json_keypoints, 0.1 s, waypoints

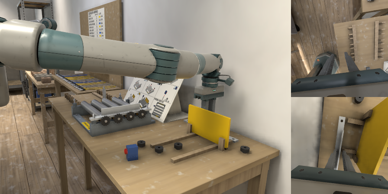R 779 -403 28, 0 0 -100, -99 15 0, 25. L 464 433 194, 0 0 -100, 98 -18 0, 43. Base. Camera -27 -907 375, 65 72 -24, 74 -67 1
{"right": {"points": [779.5, -403.4, 147.7, 801.1, -406.7, 27.6, 756.9, -400.2, 27.8]}, "left": {"points": [463.2, 433.5, 313.9, 494.9, 427.6, 194.0, 432.5, 439.2, 193.8]}, "base": [0.0, 0.0, 0.000]}

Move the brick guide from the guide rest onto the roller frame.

{"right": {"points": [778.8, -403.3, 147.7, 789.2, -405.4, 27.7, 769.4, -402.5, 27.6]}, "left": {"points": [463.9, 433.8, 314.1, 494.8, 428.2, 194.0, 432.3, 439.2, 194.2]}, "base": [-0.1, -0.1, 0.000]}
